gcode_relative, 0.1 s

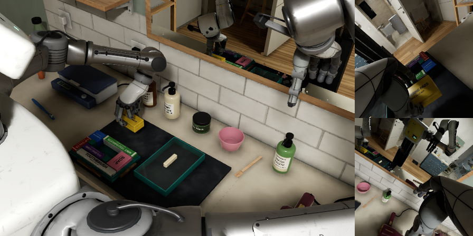R 614 -218 519, 0 0 -100, 100 0 0, 104, tips 9 -10 133, 25 112 135, 7 113 135, -11 113 131. L 597 362 106, 1 1 -100, 100 2 1, 44, tips 13 -18 134, 26 -79 135, 7 -79 135, -11 -45 64. Base. Camera -30 -447 963, 56 51 -65, 68 -73 1

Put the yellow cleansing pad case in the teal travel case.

T1 G91 G1 X-0.4 Y0.3 Z0.2
T2 G91 G1 X-22.6 Y-2.7 Z0.8 A0.1 B0.1 C0.6 S29.2
T2 M100 (ring) 0.0 -0.2 -1.4
